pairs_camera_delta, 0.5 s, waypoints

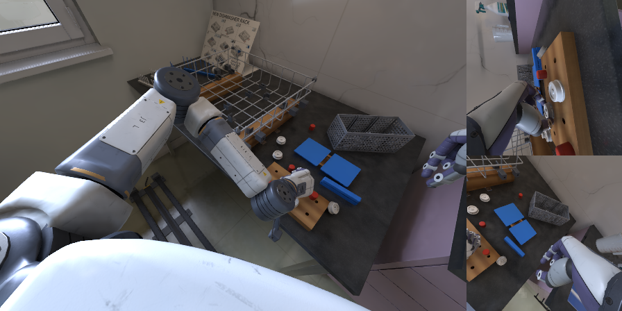R 396 42 321, -13 77 62, 49 -49 72, 5, tips 15 32 125, 16 61 125, 6 44 74, -10 40 66, -21 39 59. L 192 81 541, 2 -17 98, -100 -2 2, 16, tips 15 -25 124, 15 -68 125, 7 -43 66, -10 -41 59, -21 -39 54. Base. Camera 512, 0 -62 -79

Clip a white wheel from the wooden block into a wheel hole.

R: position x=+0 y=+0 z=+0 grip=+1 thumb thumb_x=+0 thumb_y=+0 thumb_z=-1 index index_x=+0 index_y=+0 index_z=+0 middle middle_x=+0 middle_y=+0 middle_z=+0 ring ring_x=+0 ring_y=+0 ring_z=+0 little little_x=+0 little_y=+0 little_z=+0 | L: position x=-3 y=-25 z=-32 rotation rx=-1.0 ry=-0.6 rz=-0.8 grip=-15 thumb thumb_x=+1 thumb_y=-15 thumb_z=-3 index index_x=+2 index_y=+14 index_z=-4 middle middle_x=+0 middle_y=-1 middle_z=-4 ring ring_x=-1 ring_y=-1 ring_z=-2 little little_x=+0 little_y=-1 little_z=-1 | base forward=+0 left=+0 turn_left=+0.0
